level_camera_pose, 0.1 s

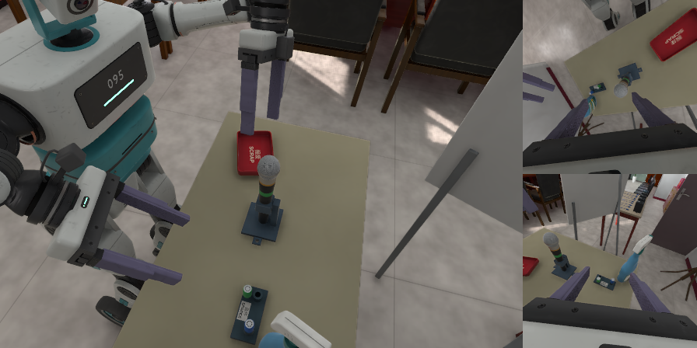R -107 503 268, 79 61 -1, 2 -4 -100, 94. L 25 458 525, -3 92 -38, 46 35 81, 103. Base. Camera 803, 4 76 64, 100 -5 0
R473626317579561499502496400094 L506615381497592462546535581103 B500500500

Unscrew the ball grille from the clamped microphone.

R474627319575566497497499400094 L507616380497594467555529578103
